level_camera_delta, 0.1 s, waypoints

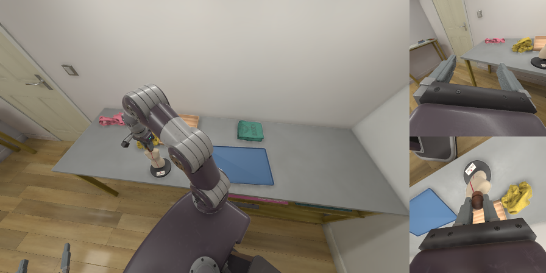R -308 636 424, 0 100 1, -93 -1 36, 26. L -556 642 -34, -46 7 88, 84 35 41, 94. Base. Head -53 52. Camera 908, 0 79 61, 100 0 0

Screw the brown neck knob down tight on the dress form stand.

R500500500499555500498 L500500500500500500500 B500500500 E505499
